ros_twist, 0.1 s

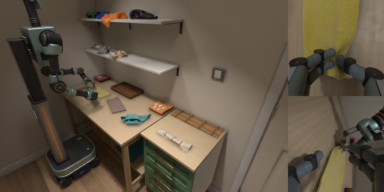R 329 -41 76, 24 92 -30, 31 22 92, 44, tips 0 -31 146, 12 31 147, -12 30 147. L 437 115 40, 32 -31 -90, -94 3 -34, 1, tips 0 9 143, 12 -9 145, -12 -9 146. Base. Camera -255 -1495 816, 60 65 -48, 72 -69 -3

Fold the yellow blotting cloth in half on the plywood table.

right_twist: {linear: {x: 0.000, y: 0.000, z: 0.000}, angular: {x: 0.00, y: 0.00, z: 0.00}}
right_gripper: {position: 0.044}
right_thumb: {thumb_x: 0.000, thumb_y: 0.000, thumb_z: 0.000}
right_index: {index_x: 0.000, index_y: 0.000, index_z: 0.000}
right_middle: {middle_x: 0.000, middle_y: 0.000, middle_z: 0.000}
left_twist: {linear: {x: -0.014, y: 0.002, z: -0.034}, angular: {x: 0.00, y: 0.00, z: 0.00}}
left_gripper: {position: 0.000}
left_thumb: {thumb_x: 0.000, thumb_y: 0.000, thumb_z: 0.000}
left_index: {index_x: 0.000, index_y: 0.000, index_z: 0.000}
left_middle: {middle_x: 0.000, middle_y: 0.000, middle_z: 0.000}
cmd_vel: {linear: {x: 0.000, y: 0.000}, angular: {z: 0.00}}
